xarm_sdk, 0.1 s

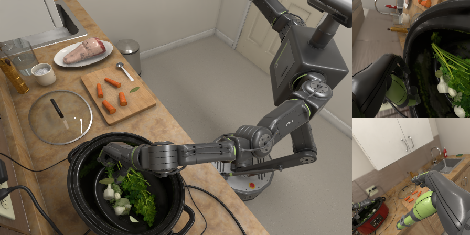R 322 -90 1409, 32 85 -41, 95 -25 21, 96, tips 15 -12 123, 21 106 124, 4 106 125, -13 107 122, -28 104 102. L 662 602 1103, 49 44 -75, -69 72 -3, 20, tips 17 -22 107, 17 -71 108, 6 -43 71, -9 -41 62, -21 -40 56. Camera 461 821 1705, 6 -61 -79, -98 -18 7
right.set_servo_cartesian([322.3, -90.2, 1409.2, 153.2, -62.4, 99.2])
right.set_gripper_position(850)
right.move_thumb(14.9, -12.0, 123.1)
right.move_index(21.1, 105.6, 124.2)
right.move_middle(3.9, 106.3, 125.3)
right.move_ring(-12.6, 106.7, 121.6)
right.move_little(-28.2, 104.3, 102.2)
left.set_servo_cartesian([662.5, 601.6, 1102.7, -177.8, 41.4, -134.7])
left.set_gripper_position(174)
left.move_thumb(17.2, -22.3, 107.1)
left.move_index(16.7, -70.6, 108.0)
left.move_middle(6.1, -43.3, 70.6)
left.move_ring(-9.4, -40.7, 61.7)
left.move_little(-21.5, -39.7, 55.8)

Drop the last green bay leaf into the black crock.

right.set_servo_cartesian([322.7, -91.1, 1409.1, 153.1, -62.5, 99.3])
left.set_servo_cartesian([688.2, 562.0, 1130.8, -178.2, 41.7, -133.0])
left.set_gripper_position(176)
left.move_thumb(17.1, -21.7, 107.0)
left.move_index(16.6, -71.5, 108.1)
left.move_middle(6.1, -43.4, 73.4)
left.move_ring(-9.4, -40.7, 63.5)
left.move_little(-21.4, -38.8, 57.9)
